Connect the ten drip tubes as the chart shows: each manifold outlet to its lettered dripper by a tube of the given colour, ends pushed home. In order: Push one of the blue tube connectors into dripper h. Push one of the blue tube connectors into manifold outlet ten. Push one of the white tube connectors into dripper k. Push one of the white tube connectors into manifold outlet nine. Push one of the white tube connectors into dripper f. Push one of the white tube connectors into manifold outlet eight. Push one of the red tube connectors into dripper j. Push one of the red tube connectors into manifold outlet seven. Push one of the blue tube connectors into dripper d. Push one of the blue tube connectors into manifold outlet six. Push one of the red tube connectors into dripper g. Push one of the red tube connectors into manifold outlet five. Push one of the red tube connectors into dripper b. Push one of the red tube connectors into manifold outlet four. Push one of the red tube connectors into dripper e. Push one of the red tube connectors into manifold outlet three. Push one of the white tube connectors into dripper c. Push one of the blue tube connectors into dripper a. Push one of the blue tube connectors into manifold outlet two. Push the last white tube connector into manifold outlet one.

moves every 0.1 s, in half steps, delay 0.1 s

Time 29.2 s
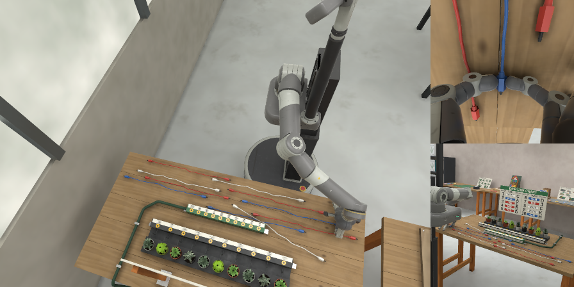C560 R623888339500600500528500596011t500481657i530622659m500515659r470622659e556781401

hold
hold
R498500500
R498492500498500502500
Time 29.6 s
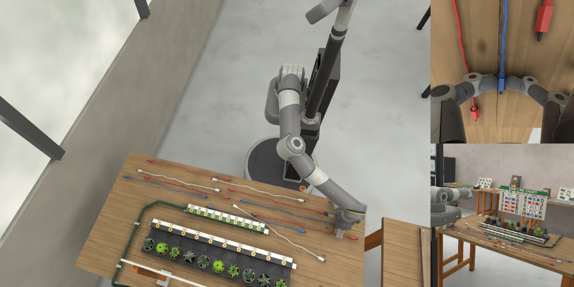C560 R623888339500600501528499596011t500481657i530620661m500515659r470620661e556781401

R494476502498500504500e492484500
R488458506498498504500t500503499m500497499e478474503
R474438511496498506500i500499501m500497499
R461424515496498506500t500503499i500498501m500496498r500499500
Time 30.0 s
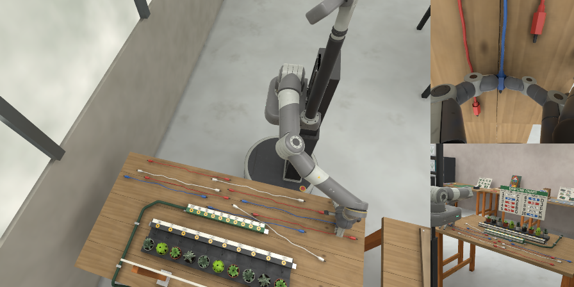C560 R621881340498600499527502596008t500482657i530617663m500513659r470620661e552774401

R445414520498498508500t500504499i500498502m500494498r500499501
R433408524498498510500i500498502m500493497e441426520
R429406528498498510500t500505498i500497502m500492497r500501499
R425406529500498510500i500499501m500491496
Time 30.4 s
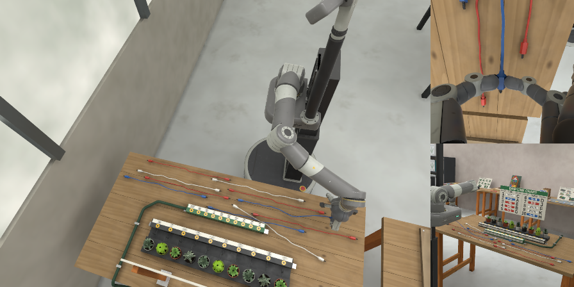C560 R610864344493600496526506596007t500483657i530616664m500513659r470618663e542762404

R425406529500498510500t500506497i500499500m500490495e447422536
R427406529500498510500t500507497i500498501r500497502e449424542
R427406527500498510500t500508496i500499500m500489494r500496503e456426546
R427406527500498510500i500497502m500488493r500495503e460426549
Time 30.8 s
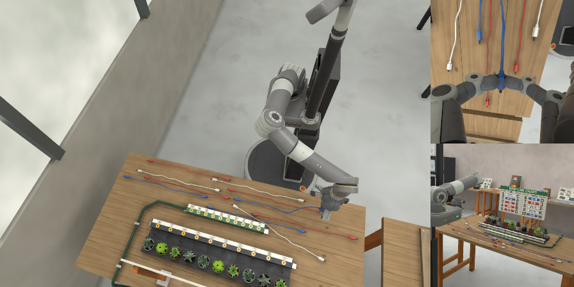C560 R592841351485599493523510597006t500483658i530613666m500513660r470616664e526740415

R427406529500498510500t500508496i500497502m500487493r500496503e462426555
R425404529500498510500t500509495i500496503m500486492r500496503e466428559
R425406527500498510500i500497502r500496503e468432563
R425406527498498510500i500497502m500485491r500497502e472436565
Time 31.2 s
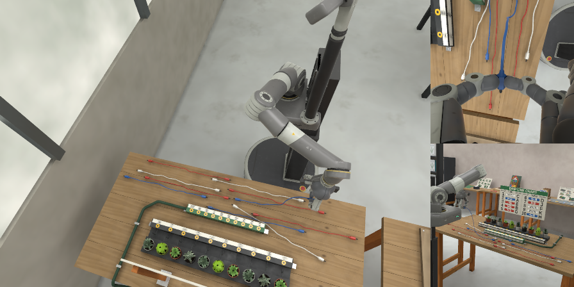C560 R575820356479597491521514597006t500483658i530610668m500513660r470611668e518725428

R425412531498498510500e472440569
R421420535500500510500t500510494i500497501m500483490r500498501e474446571
R415434539500500510500e471456575
R410450545498498510500t500511494i500498501m500482489r500497501e463466579
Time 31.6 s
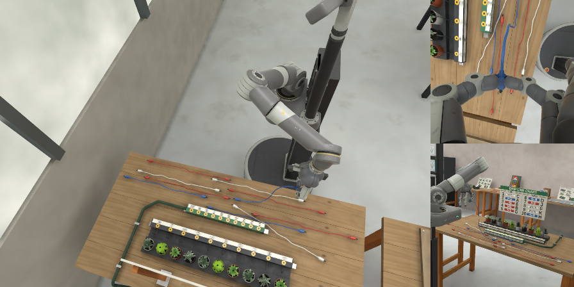C560 R558802363473595488518517597006t500483658i530606670m500513660r470608670e510713444

R402468553500498510500t500512493i500498501m500481488r500497502e457476584
R396480558500498510500i500498502r500496502e455486588
R394486558500496508500e453496592
R394486560502494508500t500513492i500498502m500479487r500497501e453504594
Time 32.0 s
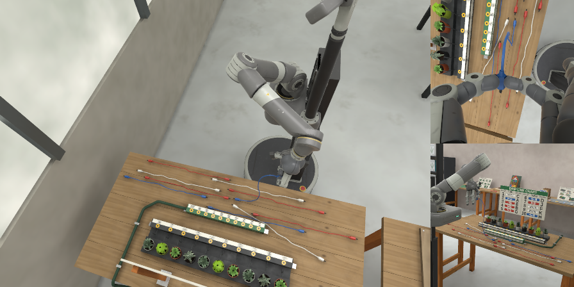C560 R536796375467593486515520597006t500483658i530604672m500513660r470604672e499710464

R394488560502492508500e455514594
R396488560504490508500t500514492i500498501m500478486r500498501e457522596
R394488560504490508500e459528595
R394488560504488508500t500515491m500477484r500497502e463534595
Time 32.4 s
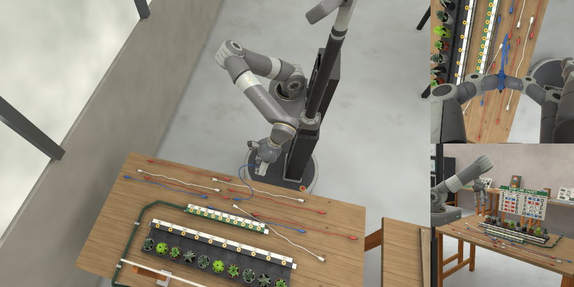C560 R515793386463592485508519598006t500484658i530602673m500512660r470602673e491714481

R394488560504488508500i500498501e469540595
R394488560504488508500t500515490i500497501m500476483r500497502e475546593
R396488560506488506500e479548589
R394488560506490508500t500516490i500497501m500475482r500497501e485550583
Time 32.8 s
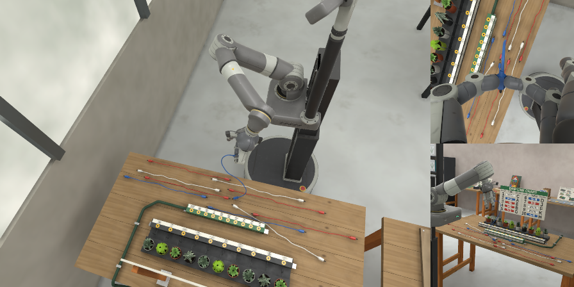C560 R491790399460590483497517598006t500484658i530600674m500513660r470599674e483723503

R394488560504490508500i500497501m500474482e489556578
R396488558504488508500e493558574
R394488560504488508500e496558566
R396488560504490508500i500499501r500499501e498558560
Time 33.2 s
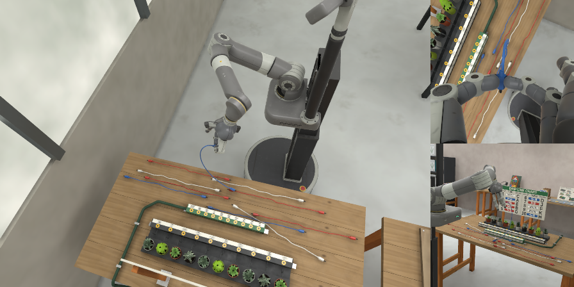C560 R465787414458589482485513598005t500484658i530596675m500512660r470596676e480740525

R394488560504490508500e500560552
R396488558506488508500e502556544
R396488558506488508500e501556536
R394486558504490508500e501556530
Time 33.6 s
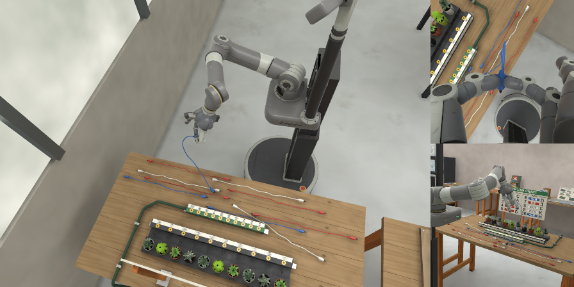C560 R444785425455588482477508597005t500484658i530595676m500512660r470595676e480750533

R394488560504490508500e501556524
R398488558504490508500e498552512
R410490551504490508500e498542506
R423490543504492508500e498532502
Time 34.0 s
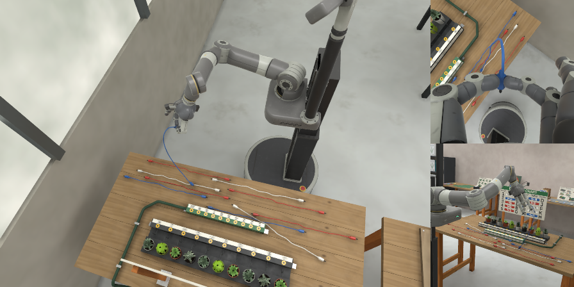C560 R418782439453586481467503594005t500484658i530595676m500512660r470595677e480764538

R445492530502494506500e498524500
R465494519e498516498
R484498509500500504500e500504500
R496498500
